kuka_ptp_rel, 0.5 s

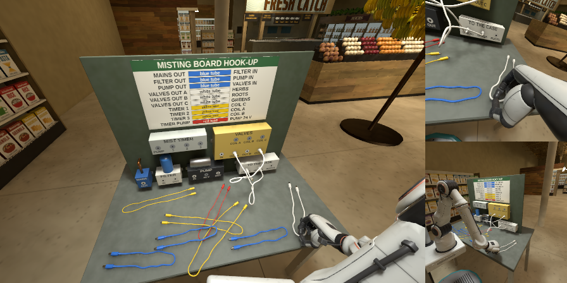R joints 63 21 138 -87 -46 74, 369 -238 797, 6 32 -95, 98 -21 0, 0, tips 25 54 156, 27 72 158, 9 64 89, -14 61 79, -31 60 72. Torso joints 502. Base. Camera 28 158 1584, 81 3 -59, 4 -100 0

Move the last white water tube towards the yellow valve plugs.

PTP_REL {A1 0.24, A2 2.89, A3 -0.46, A4 2.72, A5 0.25, A6 -3.94}
SET_thumb({thumb_x -1.0, thumb_y -1.0, thumb_z 0.9})
SET_index({index_x -1.0, index_y 1.0, index_z 1.0})
